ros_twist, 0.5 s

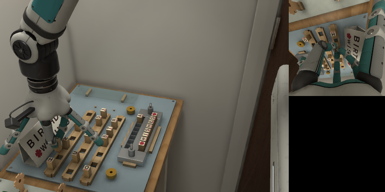R 618 -47 71, 0 0 -100, 43 -90 0, 12, tips 0 -13 146, 107 -35 135, 8 10 145, -9 13 146, -105 -34 136. Base. Camera 234 445 597, 25 -78 -57, -95 -31 0

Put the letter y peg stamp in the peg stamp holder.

twist: {linear: {x: -0.116, y: -0.110, z: 0.034}, angular: {x: 0.01, y: 0.00, z: 1.22}}
gripper: {position: 0.000}
thumb: {thumb_x: 0.000, thumb_y: 0.000, thumb_z: 0.000}
index: {index_x: 0.005, index_y: -0.002, index_z: -0.005}
middle: {middle_x: 0.000, middle_y: 0.000, middle_z: 0.000}
ring: {ring_x: 0.000, ring_y: 0.000, ring_z: 0.000}
little: {little_x: 0.003, little_y: 0.000, little_z: 0.001}
cmd_vel: {linear: {x: 0.000, y: 0.000}, angular: {z: 0.000}}
